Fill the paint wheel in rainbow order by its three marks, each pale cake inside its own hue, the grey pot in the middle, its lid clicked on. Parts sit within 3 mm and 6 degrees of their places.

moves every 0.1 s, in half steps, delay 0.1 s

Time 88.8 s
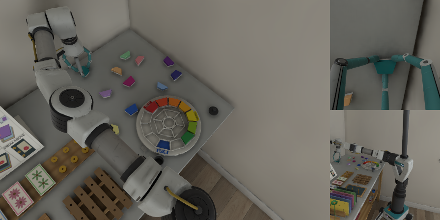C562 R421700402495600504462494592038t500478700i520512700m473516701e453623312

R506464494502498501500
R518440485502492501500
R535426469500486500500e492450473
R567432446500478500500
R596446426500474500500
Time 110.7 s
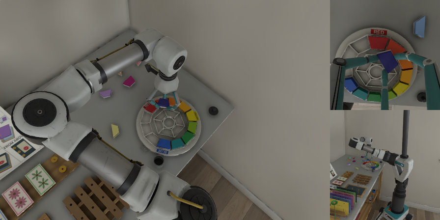C562 R514686352500600501594500534039t500477699i527515700m479511700e447605297

R458500366497568501500
R463502381498560499500
R471510404498550499500
R478518424498540499500
R488524452497528501500
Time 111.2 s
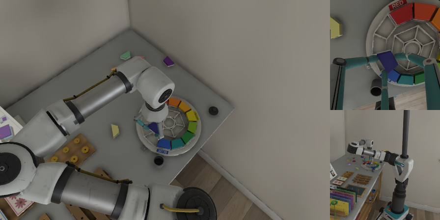C562 R505687325501600501599499487039t500477699i527515700m479511700e435612269

R494524474499516502500
R499516490499508502500
R502508497
hold
hold
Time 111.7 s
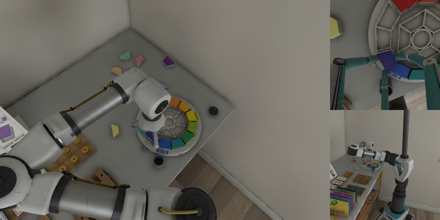C562 R504691322500600500598500479039t500477699i527515700m479511700e434615266

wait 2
R504506497
R505514496500498500500
R505520496
R504518497
R504514497
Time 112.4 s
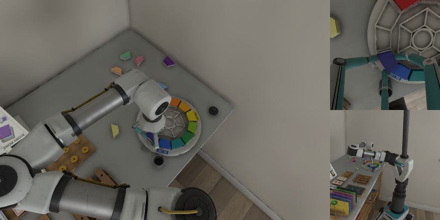C562 R504693321500600500598500480039t500477699i527515700m479511700e434616266

R503512499
R503512499
R503510499
hold
hold
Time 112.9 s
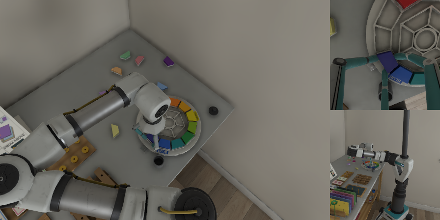C562 R504697321500600500598500480039t500477699i527515700m479511700e434617267

Rt500499501m499501500
Rt500498501
Rt500498501
Rm501502500
Rt500499500i497498499m501501500
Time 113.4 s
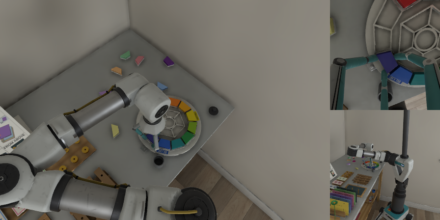C562 R504697321500600500598500480040t500476700i526515700m478511699e434617267

Rt500501500i501500500m501500500
Rt500499500i501501500m499500500
R503496499t500498500i501501500m498501500
R503486499500498500500t500497500i502501500m497502500
R503466499t500496500i502501500m497502500
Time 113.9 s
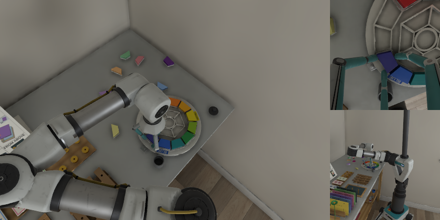C562 R504696321500600500598500480044t500473700i528516700m476512700e434617267

R505444512500492500500t500492500i506503500m493505500
R509426533500482500500t500493500i503502499
R515428568500470500500i500500499m496504500e519456552
R519444605501462498500e527460579
R525466631501456494500e532472595
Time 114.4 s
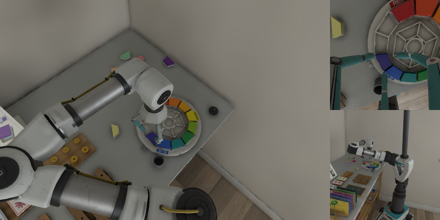C562 R506684331501600500600499495057t500465700i531518699m469517700e437610274

R527484645502454492500
R526494650502454492500
R526498650504454493500
R529498649506454494500
R529498649506454494500
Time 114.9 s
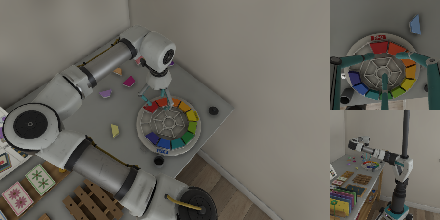C562 R511682362506600501596494528057t500465700i531518699m470517700e446608296

R528498646506454494500
R528498644505456496500e560506590
R524498633506458497500
R522496620507462495500
R521496601509468496500
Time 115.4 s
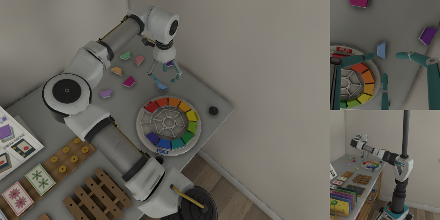C562 R517682392509599506582489556057t500465700i531518699m470517700e458609315

R518498583505474498500
R515498563504480500500
R513498546502484501500
R507496529
hold
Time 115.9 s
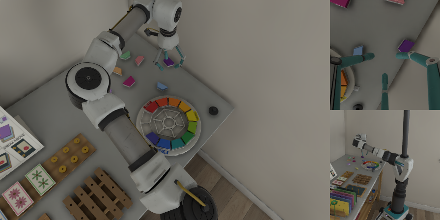C562 R519682406509599509573487567057t500465700i531518699m470517700e465611323

hold
hold
hold
B499496500
B495485500
B491472501
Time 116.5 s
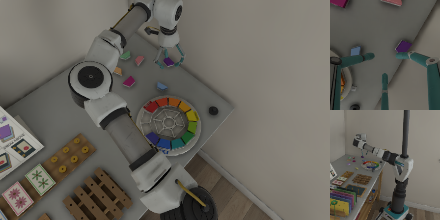C562 R519682407508599510573487567057t500465700i531518699m470517700e466611324

B489464501
B491466501
B494479500
hold
hold
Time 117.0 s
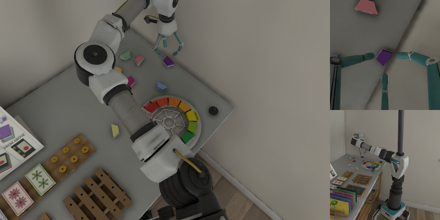C562 R518685425509599509572488568057t500465700i531518699m470517700e465611339

hold
hold
hold
hold
hold
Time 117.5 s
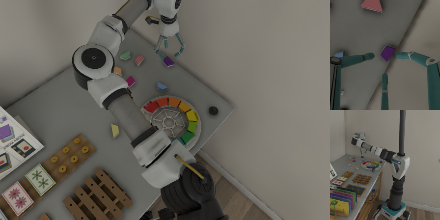C562 R519682421508599510573487568057t500465700i531518699m470517700e465611338

hold
hold
hold
hold
hold
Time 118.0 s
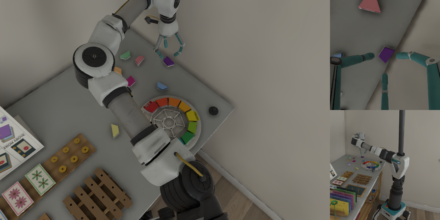C562 R519682422508599510573487568057t500465700i531518699m470517700e465611338

R508506502
R512516507
R520532513
R523544517
R521552516
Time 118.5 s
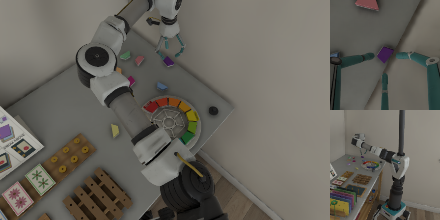C562 R521687424508599510573487568057t500465700i531518699m470517700e467613340

R516554513
R509550505
R506542501
R505532498
R503524499
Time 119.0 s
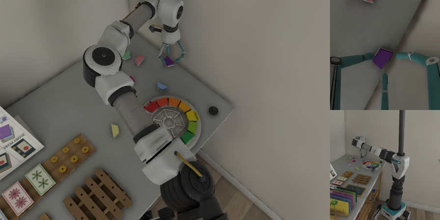C562 R523697426508599510573487568057t500465700i531518699m470517700e469617343

hold
R501506498
hold
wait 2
Rt500505500i496497500m505497500
hold
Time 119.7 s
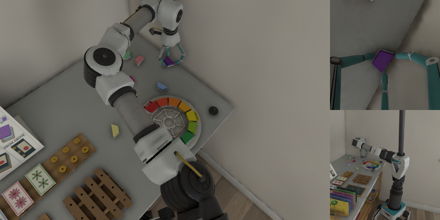C562 R523699426508599510573487568057t500465700i531518699m470517700e469617343

Rt500505500i495497500m505497500
Rt500505500i495498500m505497500
Rt500506500i495498500m505497500
Rt500506500m505497500
Rt500507499i497496500m506496499
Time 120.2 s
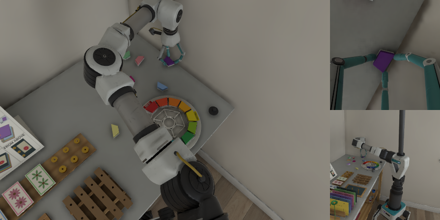C562 R523699426508599510573487568044t500471700i524516700m476515700e469617343

Rt500509498i497494500m506494498
Ri497493499m506493498
Ri496491499m504492498
Ri495491498m504491498
hold
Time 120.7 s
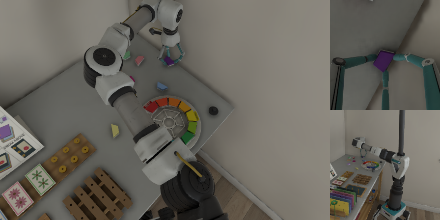C562 R523699426508599510573487568041t500472700i524514700m478514700e469617343

hold
R503486499
R503470499501500498500
R503450499
R502436497e503488499
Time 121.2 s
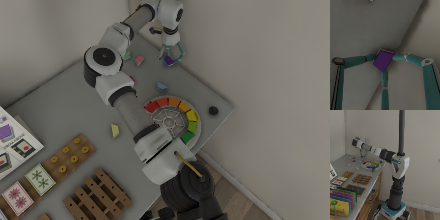C562 R523697426509599510573487568041t500471700i523513700m478513700e469617342

R502432497e506484501
R504438497
R504452497
R501466498
R501480498
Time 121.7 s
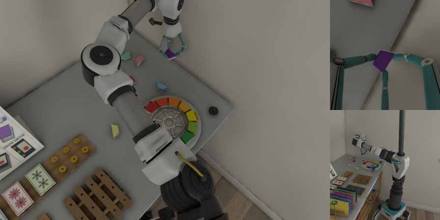C562 R523686426509599510572486567041t500471700i523513700m478513700e469614342

R503488499
hold
hold
hold
B501500500
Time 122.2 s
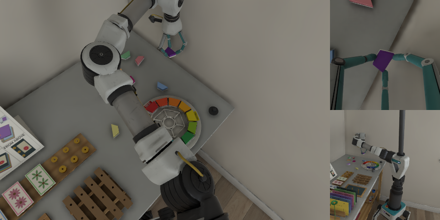C562 R523683426509599510572486568041t500471700i523513700m478513700e469613342

B509503500
B520509501
B529514501
B527513502
B516507501
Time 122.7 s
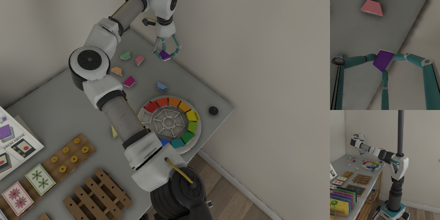C562 R515684420509599510572486568041t500471700i523513700m478513700e463613336

hold
hold
hold
hold
hold
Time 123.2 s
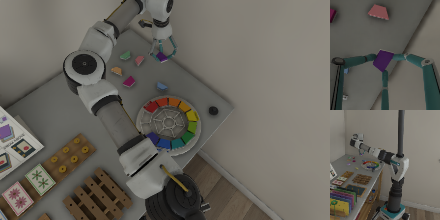C562 R513684419509599510572486568041t500471700i523513700m478513700e460613334

hold
R502496485500490500500
R497496473500478500500
R493498450499460502500
R491496433499444502500
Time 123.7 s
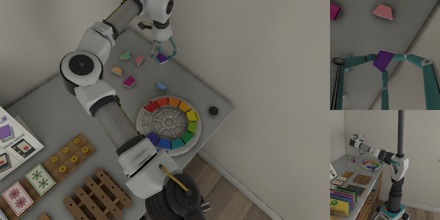C562 R513684416508599511567486573041t500471700i523513700m478513700e459613333

R489496414499426502500
R487496401500412500500e459460443
R483498390500404500500e462452437
R485498387498400499500e471448441
R485498387498400499500
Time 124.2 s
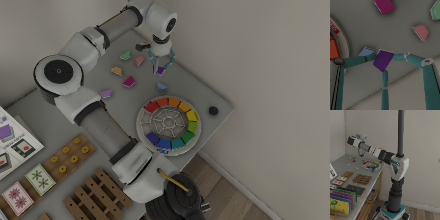C562 R508684395500599514510486599041t500471700i523513700m478513700e449602318

R484498388498400499500
R483498390498400499500
R483498390498400499500
R483498390498400499500
R483496390497400501500e498448446
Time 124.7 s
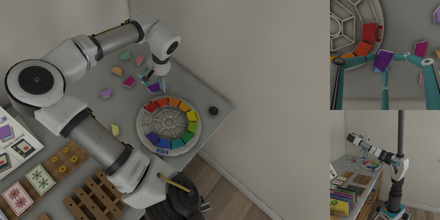C562 R504684374492599511448486584041t500471700i523513700m478513700e445594308

R483496390497400501500
R483496390497400501500
R482498392500400500500
R481502394500402500500
R483506403500410500500
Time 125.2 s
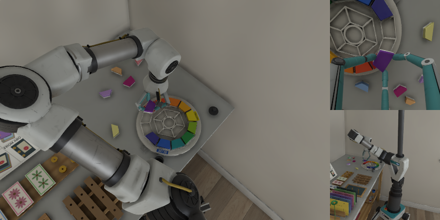C562 R500684350487599503405486529041t500471700i523513700m478513700e445583295

R486514414498420499500
R490522432498432499500
R493528450498444499500
R497528469498460499500
R500524484499476502500
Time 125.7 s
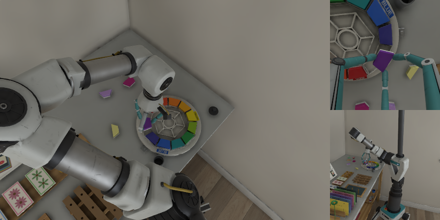C562 R497688335488599496404487477041t500471700i523513700m478513700e445576285

R501516494500488500500
hold
hold
hold
hold
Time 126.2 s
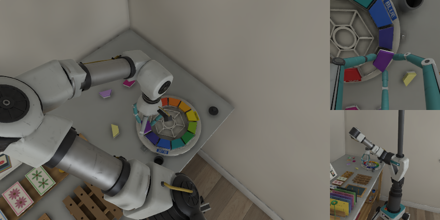C562 R496691333488599494406487469041t500471700i523513700m478513700e446576285

hold
R503504502
R505512503
R505518503
R504518500
R503516499
R501512498
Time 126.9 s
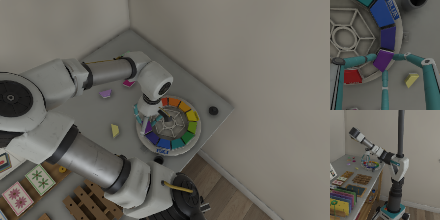C562 R497694334488599494406487469041t500471700i523513700m478513700e446577288

R503510499
R503508499
hold
hold
Ri497499499m501499500
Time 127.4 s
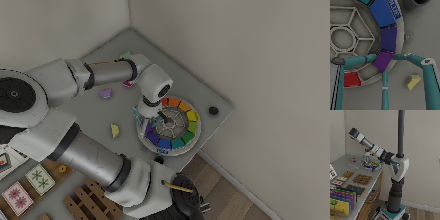C562 R497696334488599494406487470041t500471700i523513700m478513700e446578289

Rt500508499i495498499m502498500
Ri494496498m503497499
Ri494493498m504494498
Rt500503499i498497499m502497499
Rt500500499i501501501m500500501
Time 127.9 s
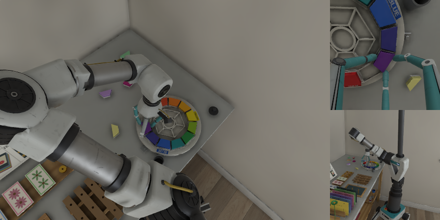C562 R497696334488599495406487469040t500472701i521515700m478515700e446578289

R503498499t500499500i503501501m498501501
R503496499t500499500i503501500m498501500
R503484499t500498500i503501499m497501499
R503464499t500497500i503501500m497501500
R496448516500510500500t500494500i506503500m493503500
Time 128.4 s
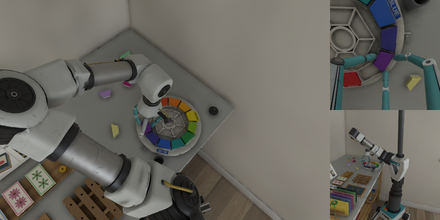C562 R497695334488599494406487469047t500469700i524516700m476516700e446577288

R484444546500528500500t500496500i505502500m495502500
R468454585501544498500
R454472619502556497500t500500499i501499499m499499499
R446488637501560494500i501499500e477556545
R442496644500564491500e480564556
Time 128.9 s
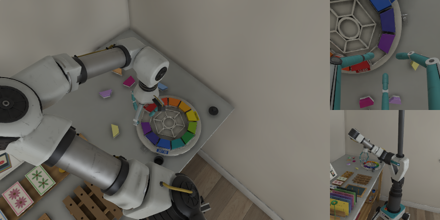C562 R491686349489599498401489494057t500465700i530518699m470518700e443583290

R443498647501564489500
R444498645501564489500
R447504636500560491500
R452512622500554491500
R461524599499546493500
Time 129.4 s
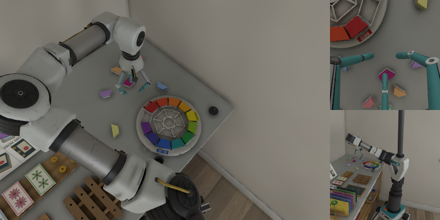C562 R479687379497600500407497538057t500465699i531518700m470517699e440597303

R472532576502538497500
R482536549502530501500e511538543
R492532527502520501500e508524527
R499524511
R502512501502504501500
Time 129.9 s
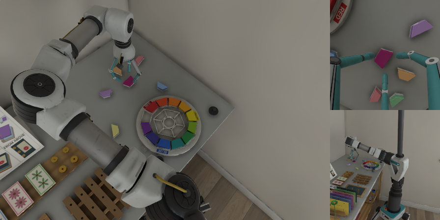C562 R474693393500600500418500558057t500465699i531518700m470517699e442604310

hold
hold
hold
hold
R501508498498500499500
R500518500498502499500
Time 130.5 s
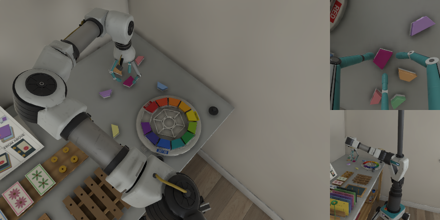C562 R474695393499600501420499559057t500465699i531518700m470517699e442604310

R500526500
R501524498
hold
R504506497
R503500499
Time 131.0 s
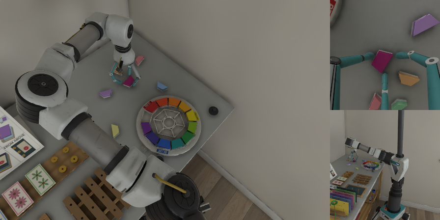C562 R474700393500600500420500560057t500465699i531518700m470517699e442607311

hold
hold
hold
Rt500504501i495497500m504498501
hold
Rt500505500i495497500m505497500
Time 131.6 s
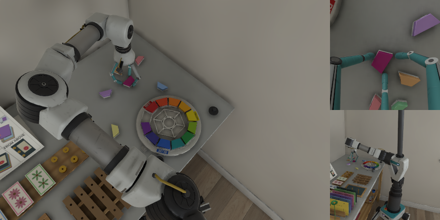C562 R474700393500600500420500560050t500468700i527516700m473516700e442607311

Rt500506500i495497500m506497500
Rt500506500i495497500m505497500
Rt500506500i495497500m505497500
Rt500508498i494495499m506495498
Rt500509498i494494498m506494498
Ri495493498m505493498
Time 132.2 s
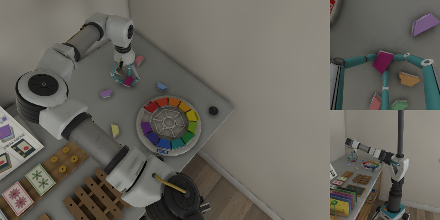C562 R474700393500600500420500560040t500472700i522514700m478514700e442607311

Ri496492498m504491498
Ri497491498
hold
hold
R503484499
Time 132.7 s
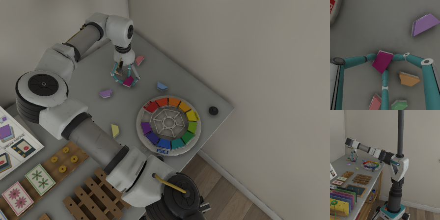C562 R474700393500600500420500560040t500471700i522513700m479513700e442607311

R505468496500498500500
R508446486500492500500
R516432468500486500500
R531432437500480500500e491458458
R544442408500474500500
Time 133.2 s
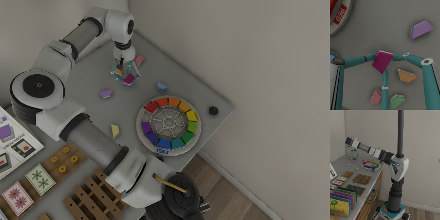C562 R475692391500600500417500556040t500471700i522512700m479513699e441604309

R556462383500470500500
R562480372500468500500
R560492371500470500500e485468432
R560498376498470499500e492468441
R553500388498474499500
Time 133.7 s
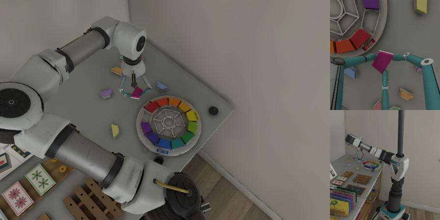C562 R486686366499600501407499537040t500471700i522512700m479513699e438594294

R547502403498476499500
R538510423498480499500
R531520440498484499500
R520524463498490499500
R512522479498494499500
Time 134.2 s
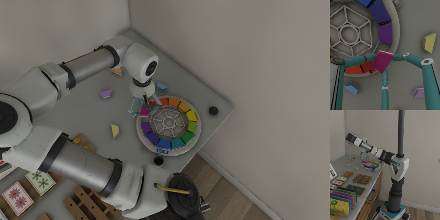C562 R495689348500600500402500522040t500471700i522512700m479513699e437589285

R506514494
hold
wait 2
R502498497
hold
R502500497500498500500
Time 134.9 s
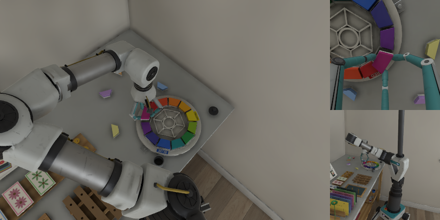C562 R495691347500600500402500521040t500471700i522512700m479513699e437590285

R503504495500494500500
R503508495500492500500
R503512495
R504514497
R504514497
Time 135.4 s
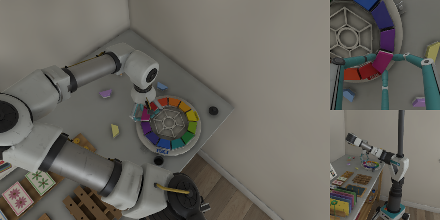C562 R495693346500600500401500517040t500471700i522512700m479513699e437590286

R503512499
R503510499
R503508499
R504510500
R504510500
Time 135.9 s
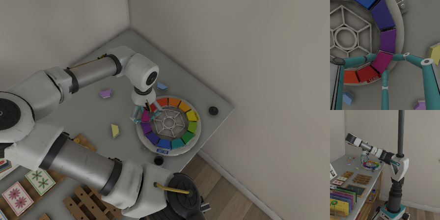C562 R496696346500600500401500517039t500470701i522512699m479513699e437591287

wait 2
Rt500507499
Rt500509498i498495499m503495499
hold
Rt500506498i499496499m502496499
Rt500502500i500498500m501498500
R504498497502500501500t500499500i501500500m499500500
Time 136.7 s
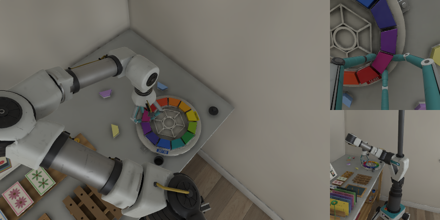C562 R496697346500600500401500517039t500470700i521513699m479512699e437591288

Rt500499500m499501500
R504492497t500498500i502501500m498501500
R503474499t500497500i503501500m497501500
R502454505500496500500t500495500i507503500m493503500
R497442535500488500500i508503500m493504500
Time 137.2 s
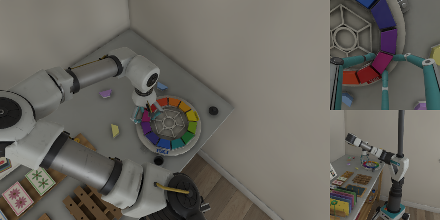C562 R496696346500600500401500517045t500467701i523514699m477514699e437591287

R492442571499478502500t500499499
R488458612500468500500
R486478641500462500500
R482492655500460500500t500501500e543512604
R481498661500460500500e551516611
